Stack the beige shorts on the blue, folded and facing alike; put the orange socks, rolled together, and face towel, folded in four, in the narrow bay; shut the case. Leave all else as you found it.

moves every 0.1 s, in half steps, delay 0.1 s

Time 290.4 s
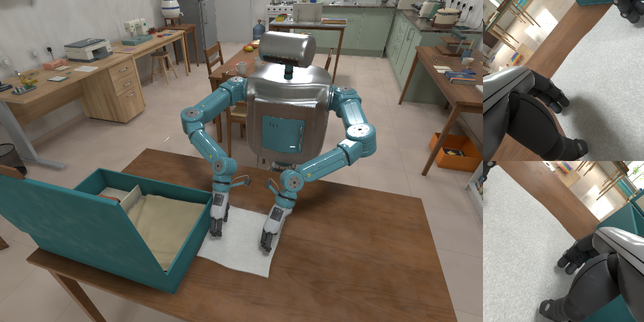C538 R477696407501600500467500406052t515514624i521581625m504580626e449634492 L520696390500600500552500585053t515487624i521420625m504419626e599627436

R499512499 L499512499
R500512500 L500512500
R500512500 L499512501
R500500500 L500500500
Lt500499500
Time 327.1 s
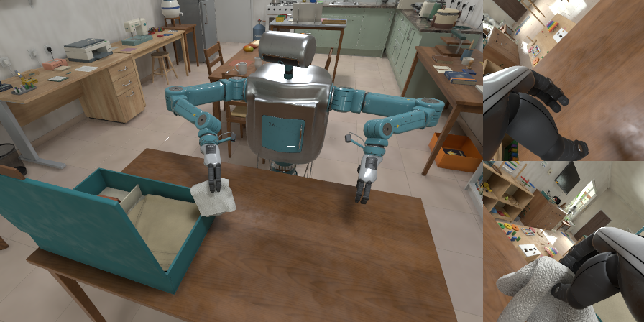C538 R475647407501590456505456410006t511539623i522558625m504561625e432616510 L598665412499600500534500594057t515489624i521417625m504417625e671620470

R455496495483518502500i498486495
R454494493483520502500e491514514
R452496492483520502500
R451496493483518502500
R451498493483518502500
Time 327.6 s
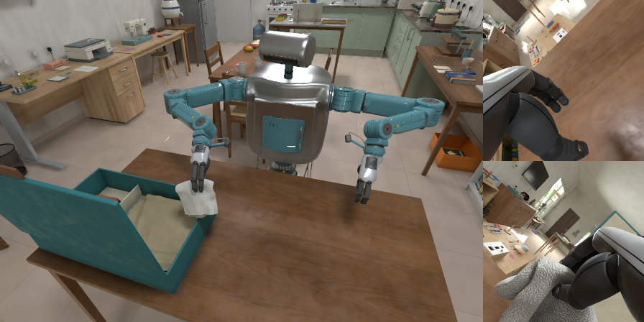C538 R462645405491582444491443418006t511539623i521558625m504561626e429621514 L598665412499600500534500594057t515489624i521417625m504417625e671620470

R451498493483518502500
R449498492483518502500
R445500493483518502500
R449500495486518502500
R469500496490512501500
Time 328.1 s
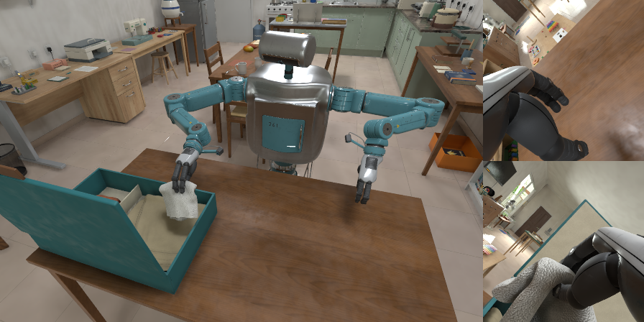C538 R448645403480572434480431430006t510539623i521558625m504561626e428628516 L598665412499600500534500594057t515489624i521417625m504417625e671620470

hold
hold
hold
hold
hold
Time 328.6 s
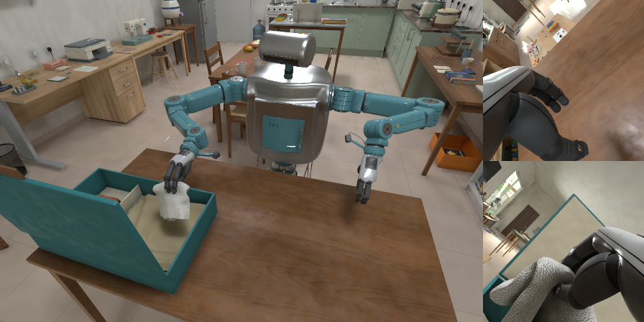C538 R444644402476570432477428434006t510539622i521558625m504561626e428629516 L598665412499600500534500594057t515489624i521417625m504417625e671620470

hold
hold
hold
hold
hold
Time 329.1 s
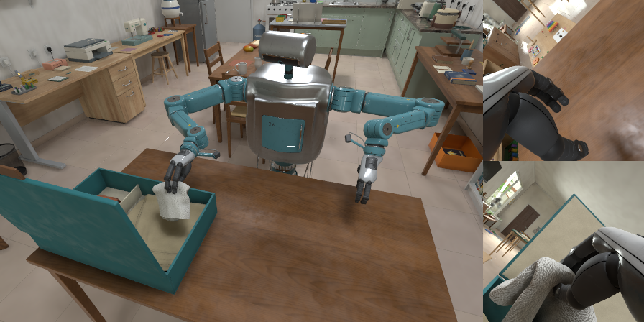C538 R444644402476570432477428434006t510539622i521558625m504561626e428629516 L598665412499600500534500594057t515489624i521417625m504417625e671620470

hold
hold
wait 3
B501497500
B503489500
B505479500
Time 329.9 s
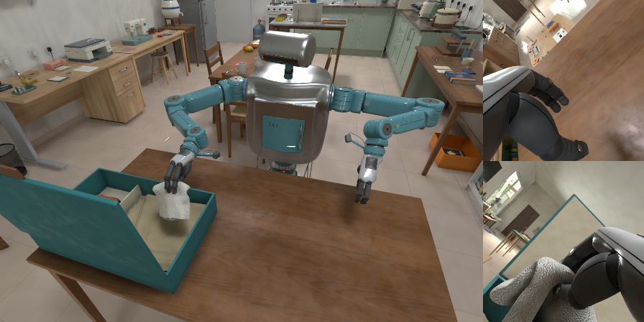C538 R444644402476570432477428434006t510539622i521558625m504561626e428629516 L598665412499600500534500594057t515489624i521417625m504417625e671620470

B507469500
B510460500
B512452500
R497502500 B513446500
B514442500
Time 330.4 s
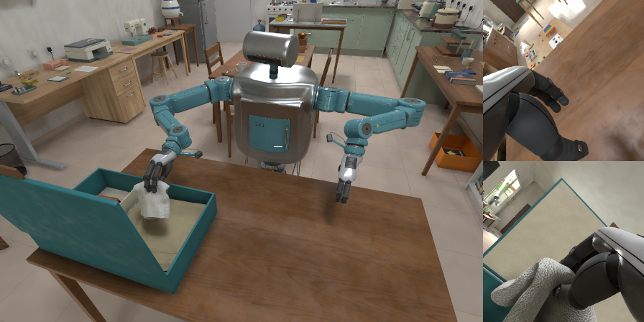C538 R426644404476570432477428434006t510539623i521558625m504561626e409629518 L579665414499600500534500594057t515489624i521417625m504417625e652620472

B515438500
B516436500
B516435500
B516436500
B515439500
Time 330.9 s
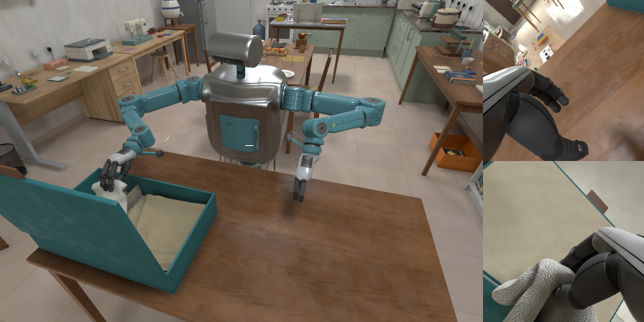C538 R390645407476570432477428434006t510539623i521558625m504561626e374629522 L543665418499600500534500594057t515489624i521417625m504417625e617620475

B514444500
B512449501
B511456501
B509464500
B506473499
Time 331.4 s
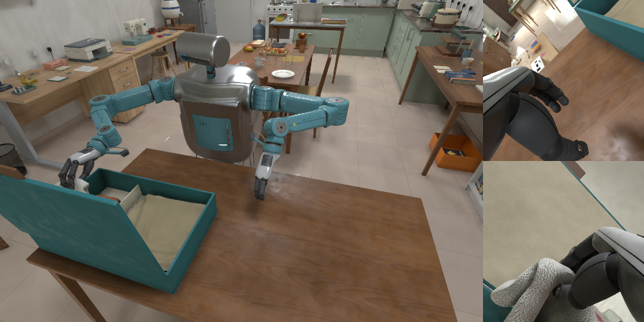C538 R359645410476570432477428434006t510539623i521558625m504561626e343629524 L513665421499600500533500594057t515489624i521417625m504417625e586620478

B504482500
B502492500
hold
hold
hold
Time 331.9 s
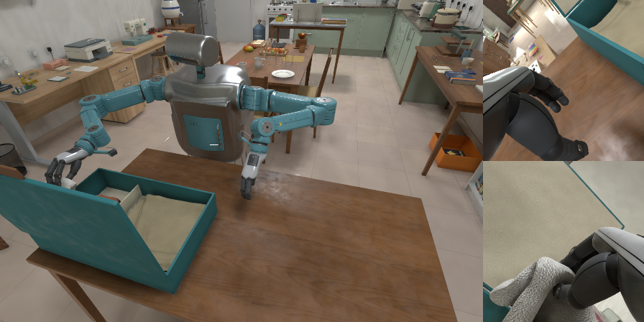C538 R350645411476570432477428434006t510539622i521558625m504561626e334629526 L504665421499600500533500594057t515489624i521417625m504417625e577620479

hold
hold
hold
hold
hold
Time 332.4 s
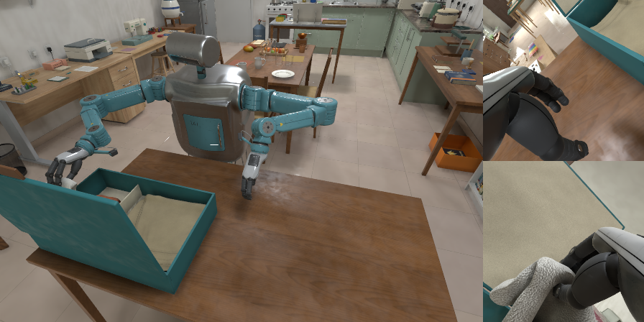C538 R351645411476570432477428434006t510539623i521558625m504561626e334629525 L504665421499600500533500594057t515489624i521417625m504417625e578620479

hold
hold
hold
hold
hold
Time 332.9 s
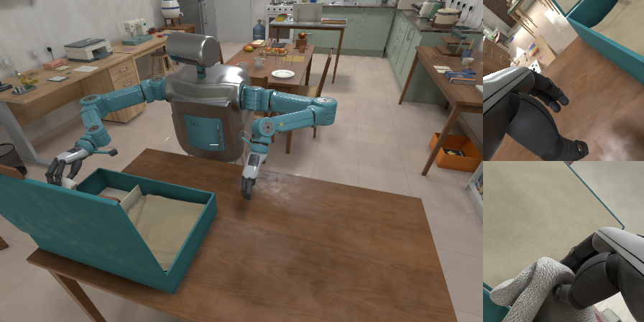C538 R351645411476570432477428434006t510539622i521558625m504561626e334629525 L504665421499600500533500594057t515489624i521417625m504417625e578620479

hold
hold
R498518491
R495538486499500501500
R494548481497500500500
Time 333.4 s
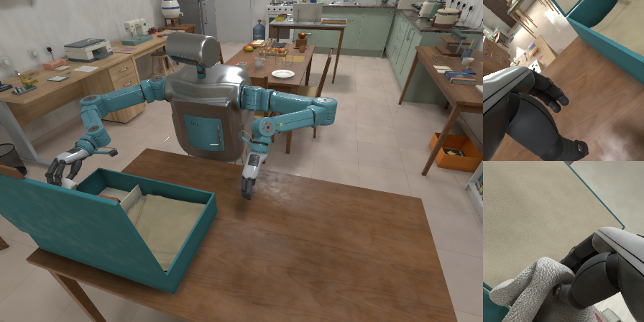C538 R350646411476570432477428434006t510539622i521558625m504561626e335630525 L504665422499600500533500594057t515489624i521417625m504417625e578620479

R494544481496500501500
R494540481
R494536481497500500500
R492532480497500500500
R494530481496500501500e512514486
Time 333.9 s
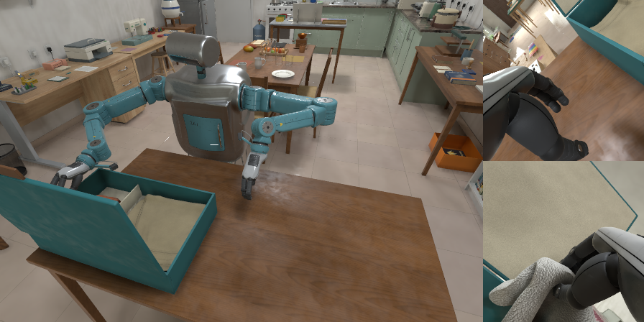C538 R349657406475568431477427436006t510539622i521558625m504561626e337637522 L504665421499600500533500594057t515489624i521417625m504417625e578620479

R492528480
R494524478
R491522478499500501500
R493518477496500501500
R491518478
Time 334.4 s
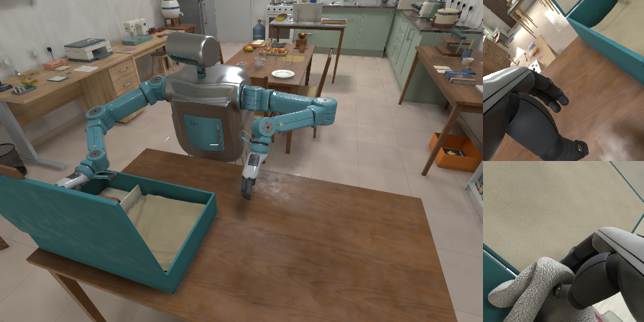C538 R347664400475566429478425437006t510539622i521558625m504561626e341641518 L504665421499600500533500594057t515489624i521417625m504417625e578620479

R494516481497500500500
R495516486
R498520491499500501500
R499520499
R503520503
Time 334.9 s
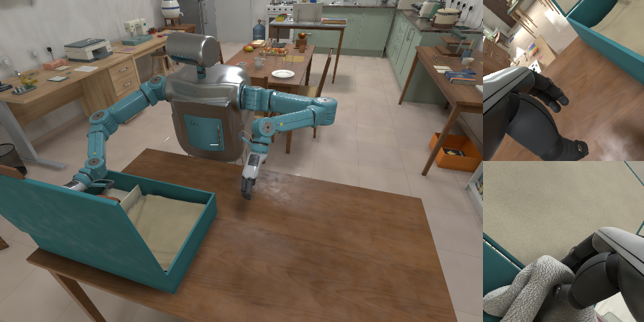C538 R345668396475565428479424439006t510539622i521558625m504562626e345645515 L504665421499600500533500594057t515489624i521417625m504417625e578620479

R502520509501500499500
R504520513
R505518517504500499500
R508518520506500497500
R506516522509502498500
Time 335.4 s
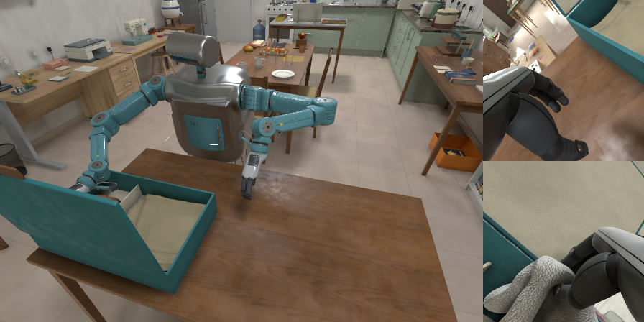C538 R346674398475566429478425438006t510539622i521558625m504561626e344647517 L504665421499600500533500594057t515489624i521417625m504417625e578620479

R507516523509500498500e487490512
R509514524507500496500
R507514526507500496500
R507514523509500498500
R508514520510500499500
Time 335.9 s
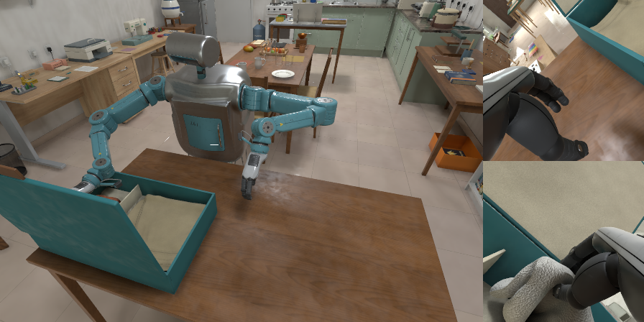C538 R348678404477571434476430433006t510539623i521558625m504561626e341646520 L504665421499600500533500594057t515489624i521417625m504417625e578620479

R508512520509500498500
R508512520510500496500t507520492
R506514519510500496500
R506512516509500498500m500491496
R504508510
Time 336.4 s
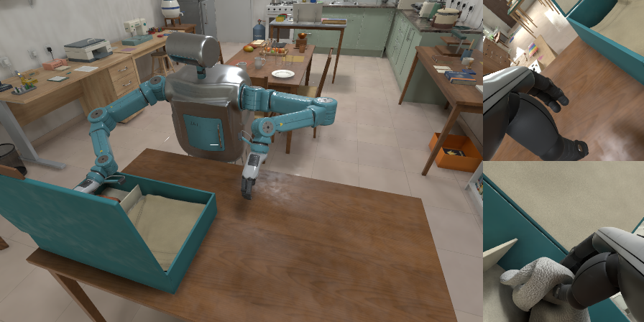C538 R350682410479577440474437427006t510539623i521557625m504561626e339645523 L504665421499600500533500594057t515489624i521417625m504417625e578620479

hold
R500500500501500499500
R500500500
hold
hold
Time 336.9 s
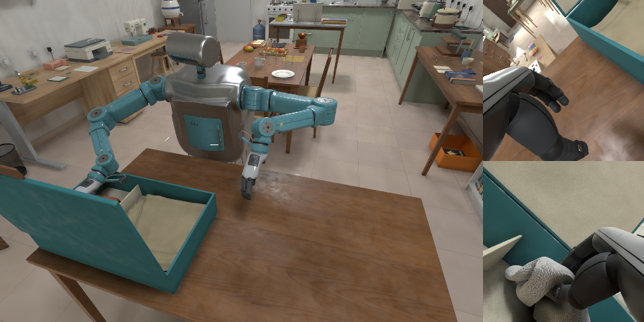C538 R351683411480579442474439425006t510539623i521557625m504561625e339644523 L504665421499600500533500594057t515489624i521417625m504417625e578620479

hold
R503506506503500500500
R505510512504500499500
R505512514506502497500
R504512513507502496500
R504512513509500498500
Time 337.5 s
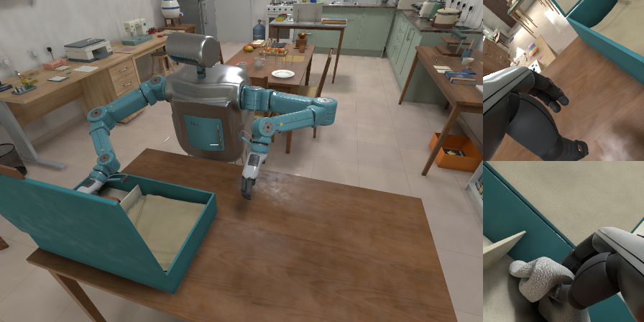C538 R352685414480581445473442424006t510538623i521557625m504561625e338644524 L504665421499600500533500594057t515489624i521417625m504417625e578620479

R504510513509500498500
R505512512506500497500
R504512510506500497500
R502512509e497494500
R502510509504500499500
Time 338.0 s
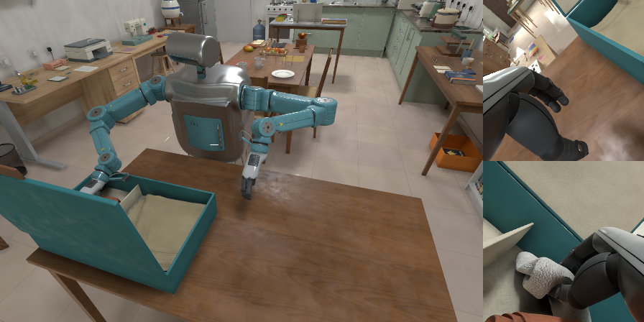C538 R353688417482585450471447420006t510538623i520557625m504561625e337644525 L504665421499600500533500594057t515489624i521417625m504417625e578620479

R502510509504500499500
R502508509504500499500
R503506506504500499500
hold
hold
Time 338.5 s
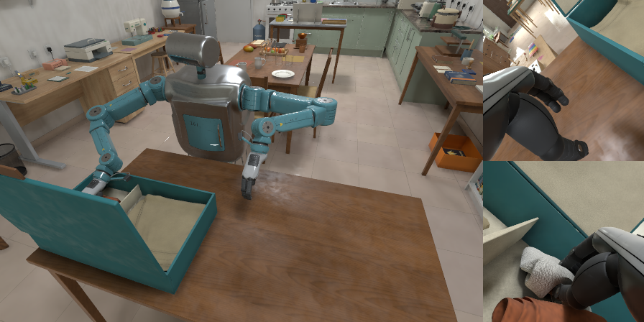C538 R353690419483586453471450419006t510538623i520557625m504561625e337643526 L504665421499600500533500594057t515489624i521417625m504417625e578620479

hold
R497500494
R495502491
R495502488501500499500
R493504490
R495502488501500499500
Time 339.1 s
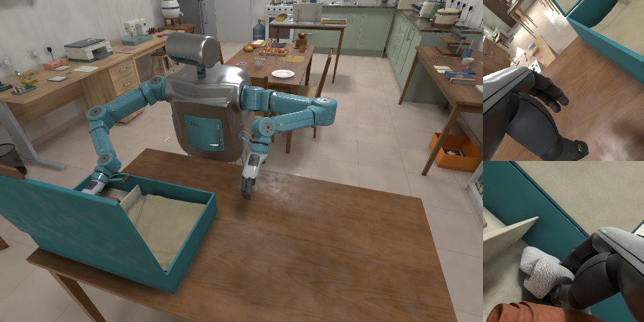C538 R352691417483587453471451418006t510538623i520557625m504561625e337643525 L504665421499600500533500594057t515489624i521417625m504417625e578620479

R495504488
R492502488503500500500
R492504488503500500500
R495504488504500499500
R495504488
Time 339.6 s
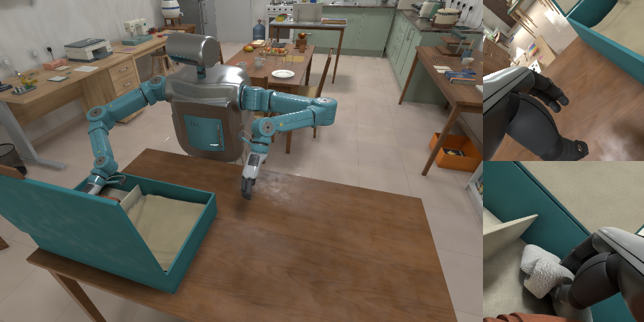C538 R351692414484588455471452417006t510538623i520557625m504561625e339643522 L504665421499600500533500594057t515489624i521417625m504417625e578620479

R492502488501500499500
R492504488501500499500
hold
hold
hold
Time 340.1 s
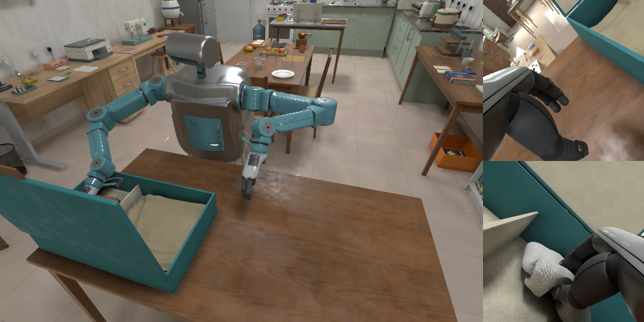C538 R349692412485589457470454416006t510538623i520557625m504561625e340643520 L504665421499600500533500594057t515489624i521417625m504417625e578620479

hold
R500502500504500499500t507520493
R500502500509500498500t507519493i500488495m501492497
R500500500509500498500t507514496i500491497m501493498
R500502500509500498500t506503499i500499499m500498499
R499502501509500498500t505496501i500504500m500501500
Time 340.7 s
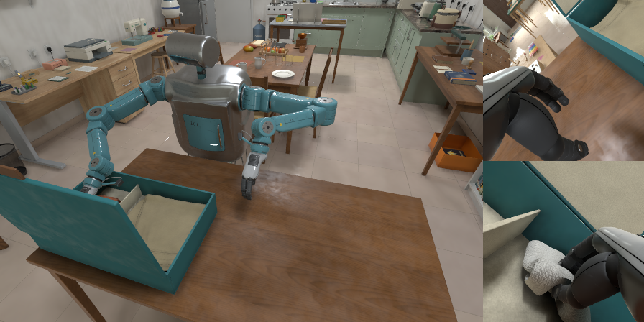C538 R349693412486591461470459414007t510537624i521557625m505560625e340641519 L504665421499600500533500594057t515489624i521417625m504417625e578620479

R500500503509500498500t505496501
R500500503510500496500t504494500i500506500m500503500
R500500500510500496500t503496500i500505501
R500500500509500498500t502494500i499507501m500505500
R501500501509500498500t500497500i500504500
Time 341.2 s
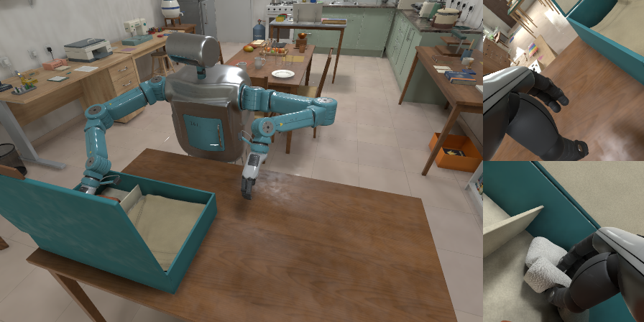C538 R350693413489594469469467411020t516529624i521564625m504563625e340638518 L504665421499600500533500594057t515489624i521417625m504417625e578620479

R500498503510502496500t499496500i500506500m500504500e503482492
R500498503510502496500t499499500i500504500
R501498504510500496500t499496500i500504500m500504500
R501498504513500496500t499497500i500501500
R501498504513500496500t500495500i500503500m500505500
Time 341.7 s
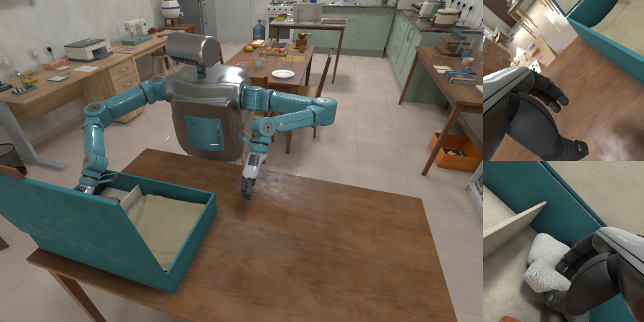C538 R350693414492597477467476409031t515525624i521571625m504569625e341635516 L504665421499600500533500594057t515489624i521417625m504417625e578620479

R503496503510500496500t500497500i500501500m500502500
R501496504510500496500t500495500i500504500m500505500
R500494503510500496500t500498500i500501500m500502500
R501490501509500498500t500496500i500503500m500504500
R503484500506500497500t500498500m500502500
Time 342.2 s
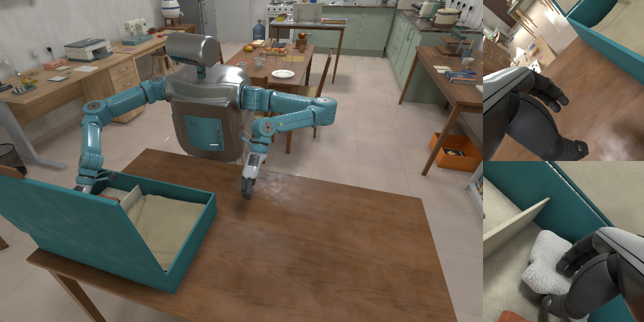C538 R350691415495599487467486407040t515519624i521575626m504575625e342632514 L504665421499600500533500594057t515489624i521417625m504417625e578620479

R500478500504500499500t500497500i500503500m500503500
R499472501
R500468500503500500500t500498500
R500466500503500497500t500498500i500501500m500501500e499476499
R501466501i500501500m500501500
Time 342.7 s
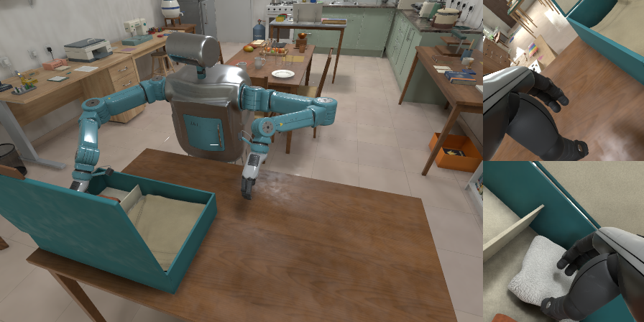C538 R351685415496599490467489406047t515516624i521578626m504578625e342629513 L504665422499600500533500594057t515489624i521417625m504417625e578620479

R501464504i500502500m500501500
R503460506t500499500i500501500m500501500
R503458506t500499500i500501500m500501500
R504456504
R504454507t500499500i500501500m500501500
